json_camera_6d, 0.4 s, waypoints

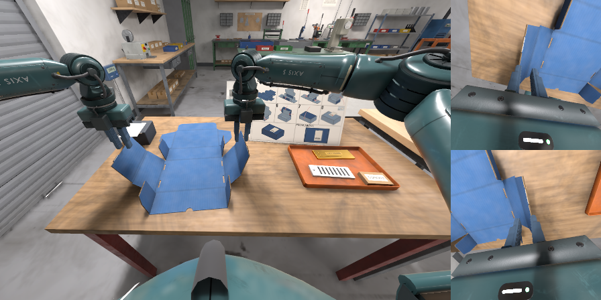R 53 -42 493, 0 76 64, 100 -5 6, 20. L -317 -18 467, -1 77 64, 100 -5 7, 20. Base. Head -4 40. Camera 447, 0 -77 -64
{"right": {"position": [0.053, -0.042, 0.493], "rotation": [-0.078, -0.642, 0.763, 0.997, -0.053, 0.057], "gripper": 0.020}, "left": {"position": [-0.317, -0.018, 0.467], "rotation": [-0.085, -0.634, 0.768, 0.996, -0.049, 0.070], "gripper": 0.020}, "base": [0.000, 0.000, 0.000], "head": [-0.069, 0.699]}

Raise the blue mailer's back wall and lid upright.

{"right": {"position": [-0.034, -0.034, 0.472], "rotation": [-0.079, -0.642, 0.762, 0.997, -0.052, 0.059], "gripper": 0.073}, "left": {"position": [-0.294, 0.016, 0.410], "rotation": [0.240, -0.602, 0.762, 0.971, 0.133, -0.201], "gripper": 0.000}, "base": [0.000, 0.000, 0.000], "head": [-0.068, 0.698]}
